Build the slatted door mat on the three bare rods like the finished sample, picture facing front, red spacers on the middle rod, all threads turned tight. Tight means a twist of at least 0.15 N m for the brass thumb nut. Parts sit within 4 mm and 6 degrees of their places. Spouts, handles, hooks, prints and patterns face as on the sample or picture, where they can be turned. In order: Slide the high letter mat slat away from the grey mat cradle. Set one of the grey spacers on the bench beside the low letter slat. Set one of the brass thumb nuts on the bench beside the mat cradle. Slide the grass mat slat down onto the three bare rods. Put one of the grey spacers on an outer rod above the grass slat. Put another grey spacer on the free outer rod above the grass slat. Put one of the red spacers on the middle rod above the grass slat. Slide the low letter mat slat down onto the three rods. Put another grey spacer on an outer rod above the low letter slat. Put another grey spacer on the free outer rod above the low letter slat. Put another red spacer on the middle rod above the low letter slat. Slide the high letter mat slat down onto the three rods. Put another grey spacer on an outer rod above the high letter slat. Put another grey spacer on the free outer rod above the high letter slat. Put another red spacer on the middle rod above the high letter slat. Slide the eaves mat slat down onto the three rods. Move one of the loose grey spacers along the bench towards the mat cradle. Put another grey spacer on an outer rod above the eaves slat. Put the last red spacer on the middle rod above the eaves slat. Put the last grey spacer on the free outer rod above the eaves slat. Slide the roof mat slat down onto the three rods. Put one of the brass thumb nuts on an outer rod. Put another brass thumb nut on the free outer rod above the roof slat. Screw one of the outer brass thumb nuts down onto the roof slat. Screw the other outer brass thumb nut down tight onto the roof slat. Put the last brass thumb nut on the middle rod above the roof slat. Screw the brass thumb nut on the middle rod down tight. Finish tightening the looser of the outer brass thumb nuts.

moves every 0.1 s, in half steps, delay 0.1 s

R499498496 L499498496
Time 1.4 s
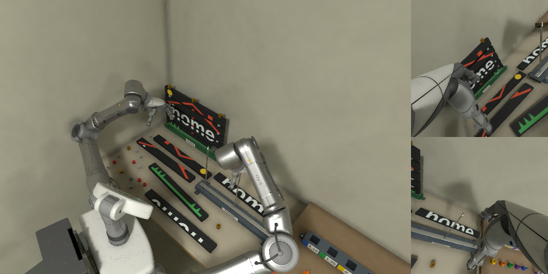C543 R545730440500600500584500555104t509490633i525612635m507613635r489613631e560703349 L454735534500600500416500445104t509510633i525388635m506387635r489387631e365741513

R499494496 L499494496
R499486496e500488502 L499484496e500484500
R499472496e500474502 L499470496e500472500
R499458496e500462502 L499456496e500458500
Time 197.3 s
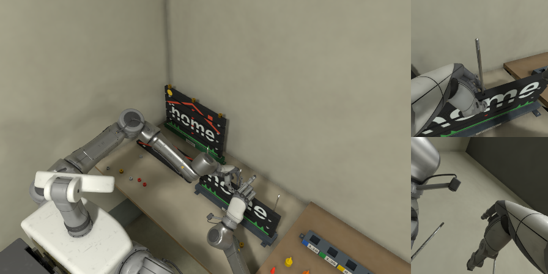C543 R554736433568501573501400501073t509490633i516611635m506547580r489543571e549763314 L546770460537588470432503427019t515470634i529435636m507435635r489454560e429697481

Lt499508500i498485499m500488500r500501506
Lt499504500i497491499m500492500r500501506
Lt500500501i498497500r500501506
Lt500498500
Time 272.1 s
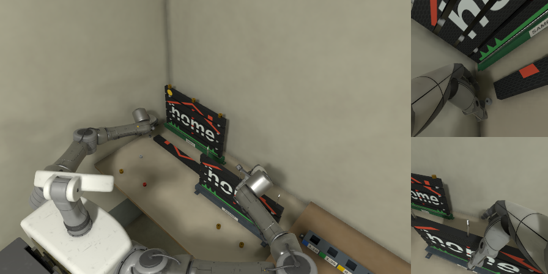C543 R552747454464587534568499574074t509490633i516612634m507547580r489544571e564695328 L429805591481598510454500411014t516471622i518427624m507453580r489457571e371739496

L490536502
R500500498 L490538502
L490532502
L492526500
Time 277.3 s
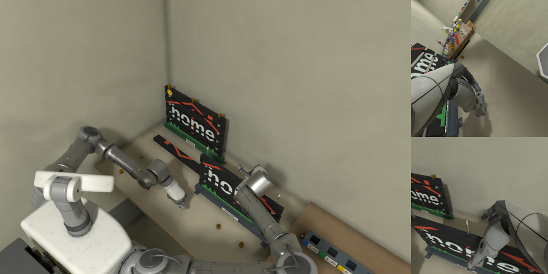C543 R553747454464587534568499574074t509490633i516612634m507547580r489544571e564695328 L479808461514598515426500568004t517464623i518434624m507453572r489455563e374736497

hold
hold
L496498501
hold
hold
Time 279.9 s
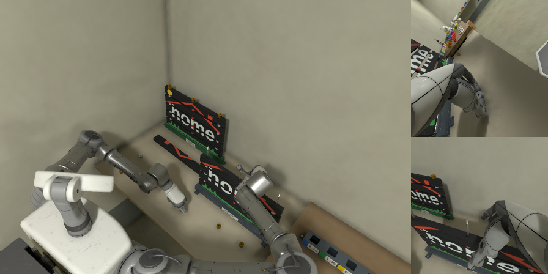C543 R553747454464587534568499574074t509490633i516612634m507547580r489544571e564695328 L479816461514598515426500568011t517468623i518429624m507452573r489455565e374741496

Lt499504499i499494499m500501505r500501505
Lt500501499m500500505r500501504
Li500502500
Li500504501r500500502
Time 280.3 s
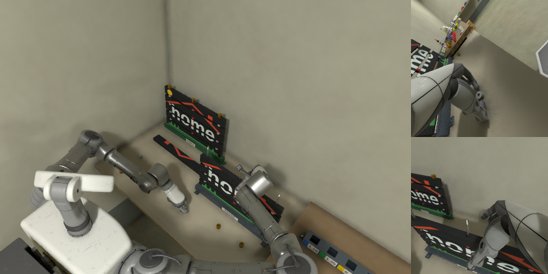C543 R553747454464587534568499574074t509490633i516612634m507547580r489544571e564695328 L479816461514598515426500568017t516472622i517424623m507453580r489457570e374741496

Lr500500501
Li500502500
R495496497500498500500t501504501i500499501 L498496498
R484494483500496500500t501508501i500495501 L497486497i500501500
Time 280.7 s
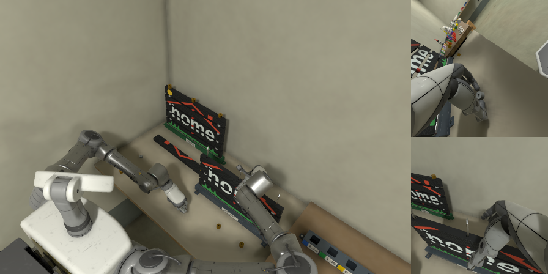C543 R553747453464587533567499574073t509491633i516612634m507547580r489544571e564695328 L479816461514598515426500568016t516472622i517427624m507453580r489457571e374740496

R468488468500492500500t502510501i500492501 L495474497500502500500
R449484448500488500500t502510500i500491500 L488462503500506502500
R436480437500484500500t502510500i500495499 L478460513499512506500
R427486443500482502500t502510496i500496498 L469470536501522512500
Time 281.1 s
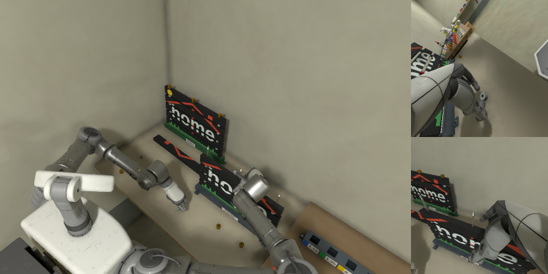C543 R544744444462587531562499579053t511504634i516599636m507547580r489544571e562692319 L477809462513598515429499571016t516472622i517427624m507453580r489457571e374733498

R423498460500484502500t502510493i500495499 L462482556502532518500
R420518492498488500500t503510490i500493496e506508515 L455490572501538520500
R418536519498490500500t502509492i500491493e514524552 L452494577499542523500
R417544540498492502500t502509495i500490490 L452496577499542523500
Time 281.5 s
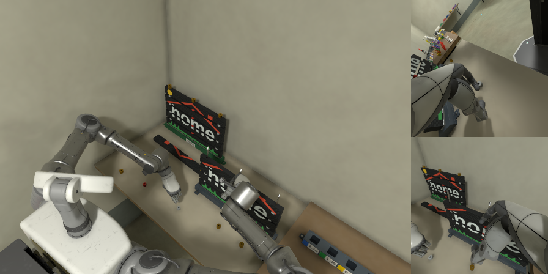C543 R527747441459587527554499584035t514517624i517590632m507547580r489544571e562694321 L468807476504599514451490586015t516472622i517427624m507453580r489457571e377719500

R417548548500494502500t502508498i500490492 L451494575500544525500
R415550550500494500500i500490495 L450494575500544525500
R415552548500494500500i501490498 L451494575500544525500
R415550548500494500500i501494500 L451496575501542524500
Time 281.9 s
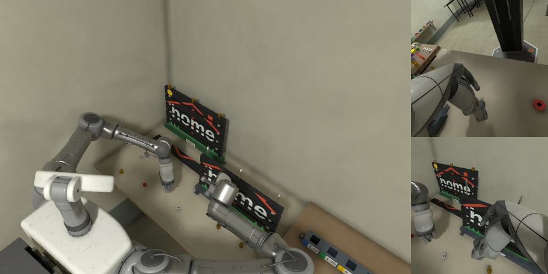C543 R510758451457587525550500586021t515525622i517577624m507547580r489544571e565706340 L457806492492599514482485597015t516472622i517427624m507453580r489457571e381718500

R417550550502494500500t500502500i500496500e492564600 L451496575501542524500e546496494
R415550550502494500500t500503500i500498500e482564603 L450496575501544524500
R417550550500494500500t499498499i500496499m500500499r500500499e477568596 L450498575503544524500
R417552548500494502500t500501499i501494498m500500497r500500497e468566593 L451498575503544524500
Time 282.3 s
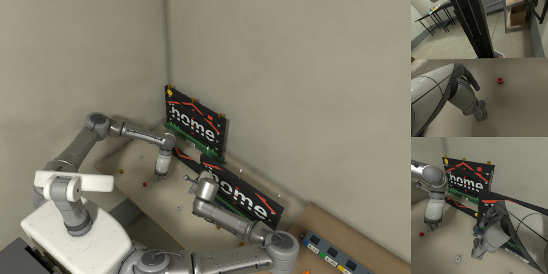C543 R491770463456587522546500589018t516526622i518572623m507547580r489544571e562720360 L446806510481596519519484597015t516472622i517427624m507453580r489457571e389718499

R417550550t500501500i500499500m500500501r500499500e465558588 L450496575501542524500
R417552548502496500500t500505500i500499500m501500500r500500499e458560586 L449496573501544524500
R417550548500494500500t500506499i500498499m500500497r500501497 L449498573503544524500
R419550549500494500500t500501500i500502500m500500501r500500501 L449498573503544524500
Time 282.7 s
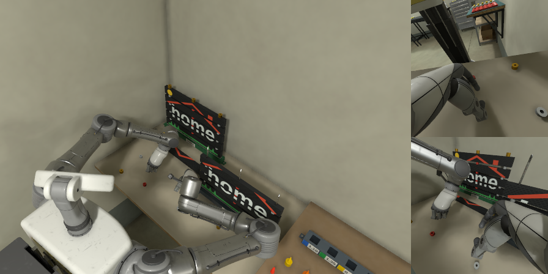C543 R475780472455587521543501590013t516530622i518570623m507547578r489544569e553732379 L436806524474593525546489588015t516472622i517427624m507453580r489457571e395719497

R419548549502494500500 L449496573503542524500
R419550549502496500500m500500502e438550570 L452496568503542524500
R419550547502496500500m500500501e435544566 L457498561503538522500
R419550547502494500500e432544561 L466498547504530516500
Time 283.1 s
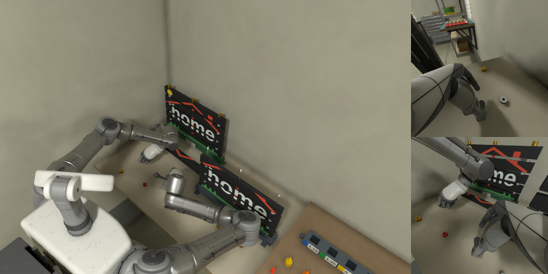C543 R456792484454587519539500592015t516529622i518573623m507547580r489543571e540742394 L426805540468588535572498569015t516472622i517427624m507453580r489457571e398722496

R419550547500494502500e429544555 L476498530502520510500
R424548546500496502500e427540549 L489496513503510505500
R434542542502496500500e432534542 L497496503
R450532532e447524530
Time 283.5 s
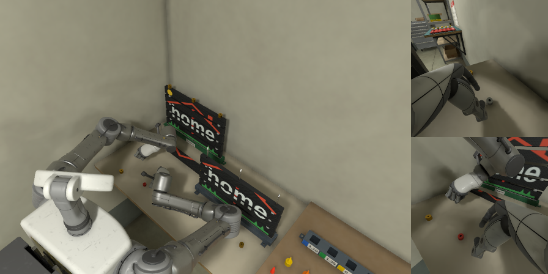C543 R442801493453587517535501594015t516529622i518573623m507547580r489543571e526750404 L424805543468587538577500564015t516472622i517427624m507453580r489457571e398722496

R468520520
R485508507
hold
hold
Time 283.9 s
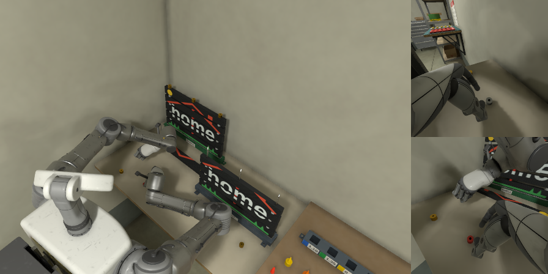C543 R437804496453587517535500594015t516529622i518573623m507547580r489543571e521753407 L424805543468587539577500564015t516472622i517427624m507453580r489457571e398722496

hold
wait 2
L501498496
R503496497 L501498494
hold
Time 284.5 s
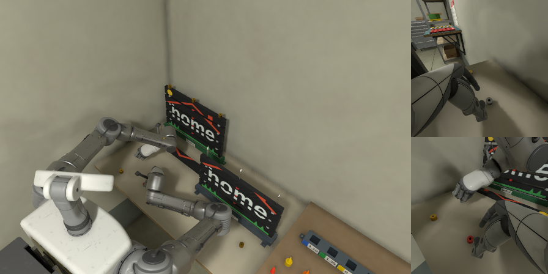C543 R437804496453587518535500594015t516529622i518573623m507547580r489543571e521753407 L424805543468587539577500564015t516472622i517427624m507453580r489457571e398722496

L499496496
R499498496500498500500
hold
R498502498 L498502498
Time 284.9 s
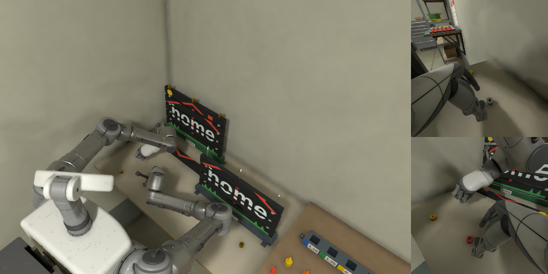C543 R438804496453587517535500594015t516529622i518573623m507547580r489543571e521752407 L424805543468587539577500564015t516472622i517427624m507453580r489457571e398722496

R494510499 L496508501
R488522501 L491518506
R484532504 L488528511
R482536504 L487534513
